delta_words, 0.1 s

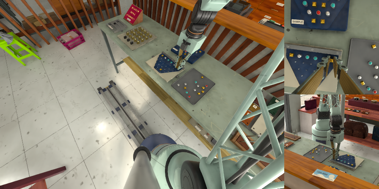R 284 556 533, 0 100 0, 62 0 -78, 14. Camera 1457, 0 89 45, 100 0 0

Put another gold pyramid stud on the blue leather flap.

R down 3 open 13
